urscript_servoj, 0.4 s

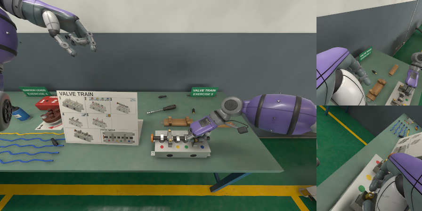R joints 96 61 -107 103 122 -51 -77, 378 -178 109, -1 4 -100, -15 99 4, 10, tips 18 29 107, 18 64 108, 6 44 74, -10 40 66. L joints 91 41 -20 73 102 -111 13, 461 223 488, -40 -49 -77, -77 64 0, 25, tips 15 -19 125, 15 -75 125, 6 -43 74, -10 -40 66. Torso joints 513. Base. Head 0 42. Camera 117 0 575, 74 0 -67, 0 -100 0
servoj([1.6708, 1.0571, -1.8685, 1.7895, 2.1371, -0.8856, -1.3406]) # right
rq_move(229) # right
set_thumb([0.018, 0.029, 0.107]) # right
set_index([0.018, 0.064, 0.108]) # right
set_middle([0.006, 0.044, 0.074]) # right
set_ring([-0.010, 0.040, 0.066]) # right
servoj([1.5799, 0.7103, -0.3456, 1.2702, 1.7853, -1.9315, 0.2280]) # left
rq_move(189) # left
set_thumb([0.015, -0.019, 0.125]) # left
set_index([0.015, -0.075, 0.125]) # left
set_middle([0.006, -0.043, 0.074]) # left
set_ring([-0.010, -0.040, 0.066]) # left
set_torso([0.513])
set_base([0.000, 0.000, 0.0000])
set_head([-0.0012, 0.7388])

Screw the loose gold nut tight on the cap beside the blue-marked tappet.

servoj([1.6562, 0.7858, -1.8262, 1.5208, 2.1668, -1.4075, -1.9469]) # right
rq_move(230) # right
servoj([1.5749, 0.7101, -0.3461, 1.2684, 1.7849, -1.9303, 0.2251]) # left
set_middle([0.006, -0.043, 0.075]) # left
set_torso([0.514])
set_base([0.000, 0.000, 0.0001])
set_head([-0.0022, 0.7375])
